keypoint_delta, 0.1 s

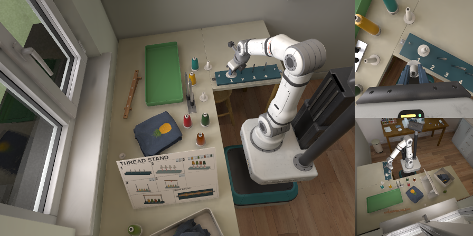R 201 984 873, -17 96 22, 81 0 59, 21. Base. Camera 1907, -9 85 51, 99 11 0

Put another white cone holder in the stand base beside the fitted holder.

R531494535515499524517498502 B500500500
